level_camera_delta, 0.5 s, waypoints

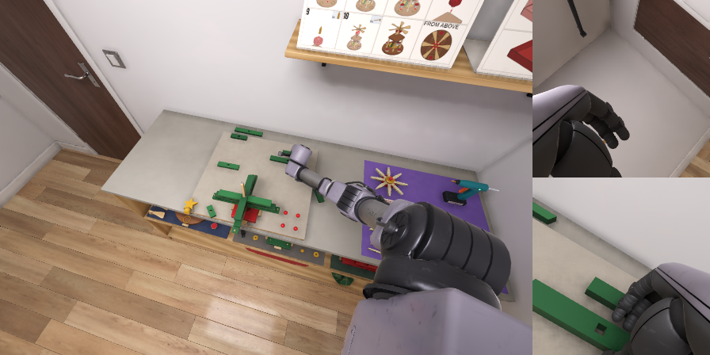R 129 860 647, -13 99 4, 26 -1 96, 31, tips 15 23 124, 23 70 125, 5 68 124, -11 40 66, -27 38 59. L -422 550 -167, -64 72 27, 57 68 -47, 42, tips 15 -18 124, 23 -76 125, 5 -75 125, -13 -76 122, -34 -76 109. Base. Head -60 58. Camera 894, 0 84 54, 100 0 0

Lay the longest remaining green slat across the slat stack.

R500503498499500500478t500504499i500491500m500499501r500500500l500500500 L500500500500500500499t500500500i500500500m500501500r500500500l500500500 B500500500
